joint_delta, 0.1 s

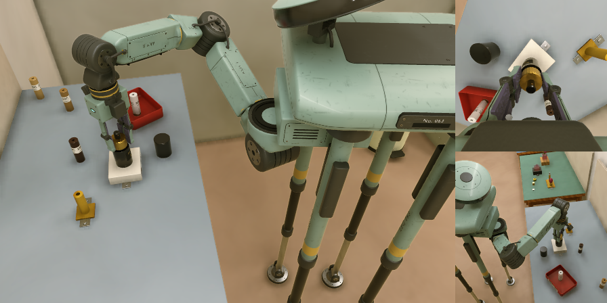R joints 62 116 -66 109 -57 102 93, 620 10 111, 0 0 -100, 60 80 0, 36. Torso joints 553. Base. Camera 318 709 767, 2 -71 -70, -100 -3 0

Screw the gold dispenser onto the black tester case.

R504506495500502493776489 T501 B500500500
